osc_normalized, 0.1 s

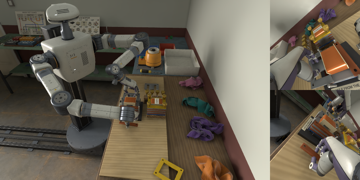R 604 -54 36, 0 0 -100, -52 85 0, 7, tips 18 31 107, 18 61 108, 6 45 62, -10 43 56, -22 42 51. L 487 108 100, 3 1 -100, -76 -65 -3, 22, tips 13 -30 123, 24 -64 125, 6 -69 125, -10 -42 56, -22 -42 51. Base. Camera 1062 -536 807, -51 61 -61, 77 63 -2

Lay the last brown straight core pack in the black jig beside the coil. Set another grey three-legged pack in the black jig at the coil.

[0.000, 0.000, 0.000, 0.000, 0.000, 0.000, 1.00, 0.000, 0.000, 0.000, 0.000, 0.000, 0.000, 0.000, 0.000, 0.000, 0.000, 0.000, 0.000, 0.000, 0.000, 0.000, 0.020, -0.029, -0.002, 0.000, 0.000, 0.000, 0.85, 0.000, 0.000, 0.000, 0.000, 0.000, 0.000, 0.000, 0.000, 0.000, 0.000, 0.000, 0.000, 0.000, 0.000, 0.000, 0.000, 0.000, 0.000]
